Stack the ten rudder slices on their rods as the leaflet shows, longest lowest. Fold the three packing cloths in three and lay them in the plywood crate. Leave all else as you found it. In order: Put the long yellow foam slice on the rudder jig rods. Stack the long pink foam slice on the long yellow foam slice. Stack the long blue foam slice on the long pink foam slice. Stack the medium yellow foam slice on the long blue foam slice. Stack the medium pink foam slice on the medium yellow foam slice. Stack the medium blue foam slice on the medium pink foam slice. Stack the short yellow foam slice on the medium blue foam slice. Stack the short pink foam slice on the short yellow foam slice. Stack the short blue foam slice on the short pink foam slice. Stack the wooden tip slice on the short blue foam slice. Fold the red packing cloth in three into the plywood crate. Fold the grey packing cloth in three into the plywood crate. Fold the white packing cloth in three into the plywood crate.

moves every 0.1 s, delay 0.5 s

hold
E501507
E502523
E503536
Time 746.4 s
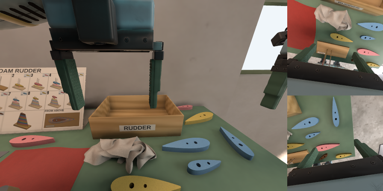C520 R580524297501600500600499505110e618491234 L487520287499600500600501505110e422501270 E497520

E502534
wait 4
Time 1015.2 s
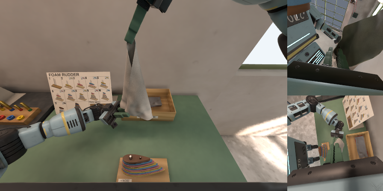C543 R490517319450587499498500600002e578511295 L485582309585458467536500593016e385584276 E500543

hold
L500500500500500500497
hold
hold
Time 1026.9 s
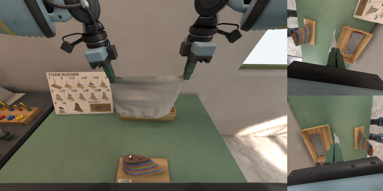C543 R540552330500600500502500400002e599500280 L469557329512599500499500600002e401502282 E500543

hold
hold
hold
hold
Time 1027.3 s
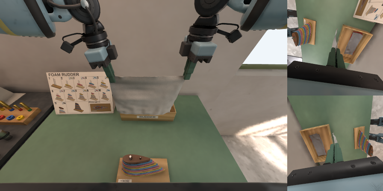C543 R540552330500600500502500400002e599500280 L469557329512599500499500600002e401502282 E500543

hold
hold
hold
hold
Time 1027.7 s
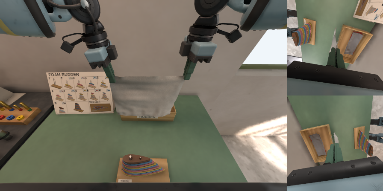C543 R540552330500600500502500400002e599500280 L469557329512599500499500600002e401502282 E500543

hold
hold
hold
hold
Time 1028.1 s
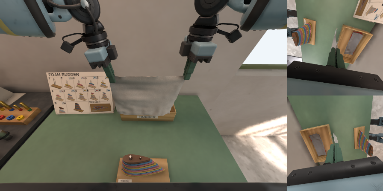C543 R540552330500600500502500400002e599500280 L469557329512599500499500600002e401502282 E500543

hold
hold
hold
hold
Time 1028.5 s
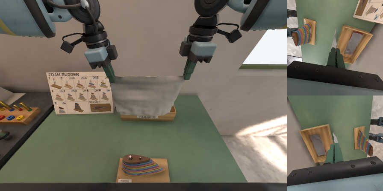C543 R540552330500600500502500400002e599500280 L469557329512599500499500600002e401502282 E500543

hold
hold
hold
hold
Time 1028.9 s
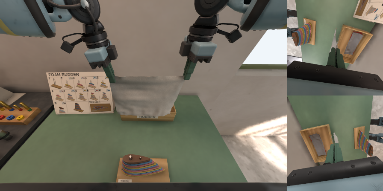C543 R540552330500600500502500400002e599500280 L469557329512599500499500600002e401502282 E500543

hold
B508499500
B522498500
B537497500
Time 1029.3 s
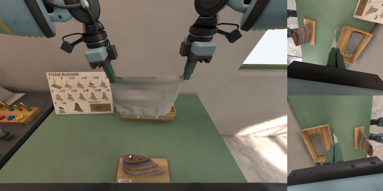C543 R540552330500600500502500400002e599500280 L469557329512599500499500600002e401502282 E500543

B545496500
B545496500
B534497500
B517499500
hold
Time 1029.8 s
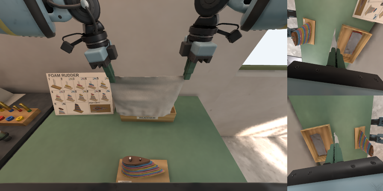C543 R540551330500600501502501400002e599500284 L469557329512599501499499600002e401502286 E500543

hold
R500499497501500500500
hold
hold
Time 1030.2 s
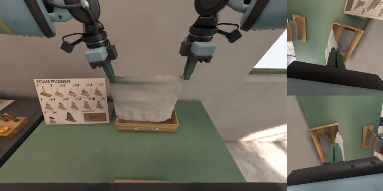C543 R540552329500600499501499400002e598500278 L469557328512599500499501600002e401502280 E500543

hold
hold
hold
hold
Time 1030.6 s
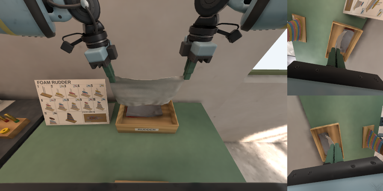C543 R540552330500600501502501400002e599500280 L469557329512599501499499600002e401502282 E500543

hold
hold
hold
hold
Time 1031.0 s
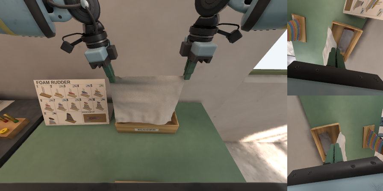C543 R540552330500600500502500400002e599500280 L469557329512599500499500600002e401502282 E500543

hold
hold
hold
hold
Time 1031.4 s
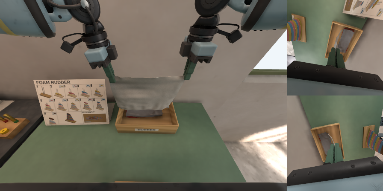C543 R540552330500600500502500400002e599500280 L469557329512599500499500600002e401502281 E500543

hold
hold
hold
hold
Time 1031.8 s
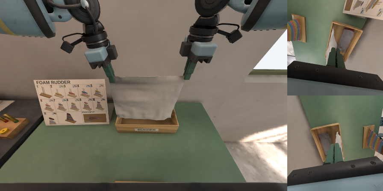C543 R540552330500600500502500400002e599500280 L469557329512599500499500600002e401502282 E500543

hold
hold
hold
hold
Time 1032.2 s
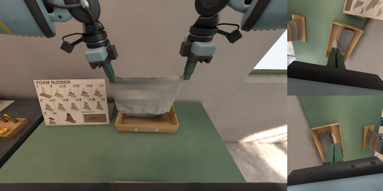C543 R540552330500600500502500400002e599500280 L469557329512599500499500600002e401502282 E500543

hold
hold
hold
hold
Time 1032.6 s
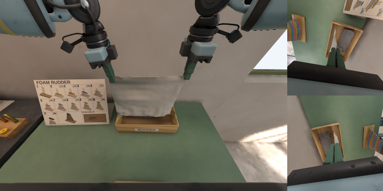C543 R540552330500600500502500400002e599500280 L469557329512599500499500600002e401502282 E500543

hold
hold
hold
hold
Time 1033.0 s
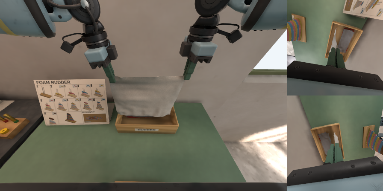C543 R540552330500600500502500400002e599500280 L469557329512599500499500600002e401502282 E500543

hold
hold
hold
hold
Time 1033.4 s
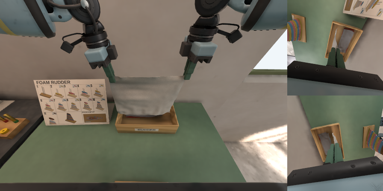C543 R540552330500600500502500400002e599500280 L469557329512599500499500600002e401502282 E500543

hold
hold
hold
hold
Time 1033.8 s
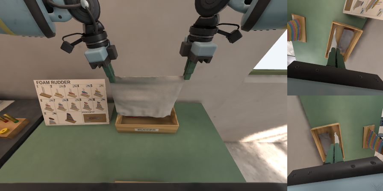C543 R540552330500600500502500400002e599500280 L469557329512599500499500600002e401502282 E500543

hold
hold
hold
hold
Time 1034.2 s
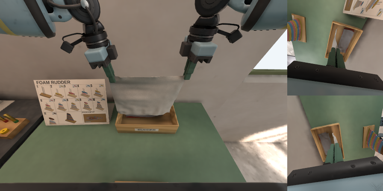C543 R540552330500600500502500400002e599500280 L469557329512599500499500600002e401502282 E500543

hold
hold
hold
hold
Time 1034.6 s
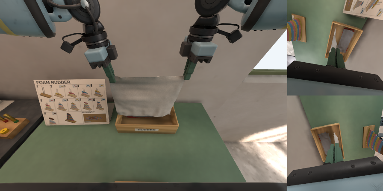C543 R540552330500600500502500400002e599500280 L469557329512599500499500600002e401502282 E500543

hold
hold
hold
hold
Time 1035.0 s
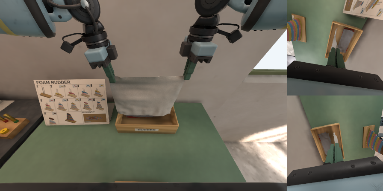C543 R540552330500600500502500400002e599500280 L469557329512599500499500600002e401502282 E500543

hold
hold
hold
hold
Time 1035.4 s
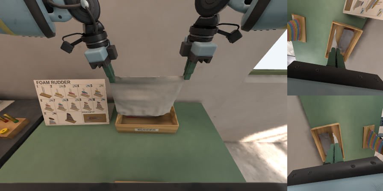C543 R540552330500600500502500400002e599500280 L469557329512599500499500600002e401502282 E500543

R500503501 L500504501
R501508503 L501508502
R501514506 L501514504
R502518507 L501518506
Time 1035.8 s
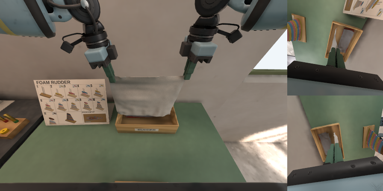C543 R540552330500600500502500400002e599500280 L469557329512599500499500600002e401502282 E500543

R502521508 L502521508
R502522509 L502523508500500501500
R502523509 L502523507
R502523509 L501523507
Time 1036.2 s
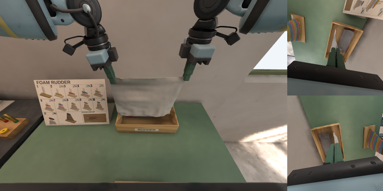C543 R540555331500600500502500400002e599502281 L469560330512599500499500600002e401503283 E500543

R502522510e498508506 L501523508e504508507
R502522510e497508506 L501523509e505508508
R501521511e497509507 L501522510e505509507
R501521512e496512509 L500521512
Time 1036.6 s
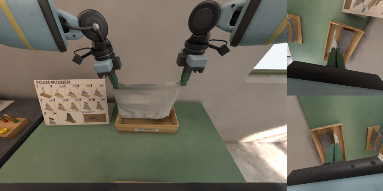C543 R541564334500600500502500400002e599506284 L470570333511599500499500600002e403508286 E500543

R500520514e494511509 L499520515
R500518516e492511510 L499517517
R500514519e490510510 L500513519
R500509522e487508511 L500508522
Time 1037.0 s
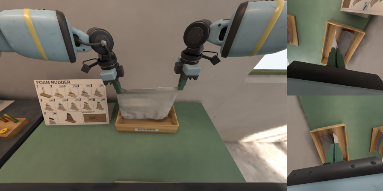C543 R542574339500600500502500400002e598510287 L470580336511599500499500600002e405511289 E500543

R500505524 L499504523
R499503525 L499503524
R499502525 L499503524
R499502525 L500502524
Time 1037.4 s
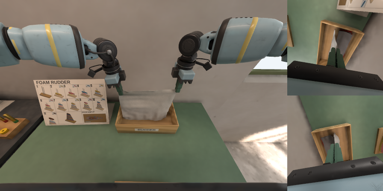C543 R542581346500600500502500400002e595515291 L470587343511599500499500600002e408516293 E500543

R500505524 L500504524
R500508522 L500508522
R500510519 L500511519
R500512515 L499512515
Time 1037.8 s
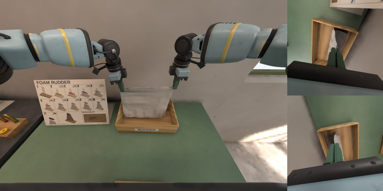C543 R542583356500600500501500400002e588519296 L470589354511599500499501600002e414521297 E500543

R499510510 L499510510
R500507506 L500507506
R500503503
hold
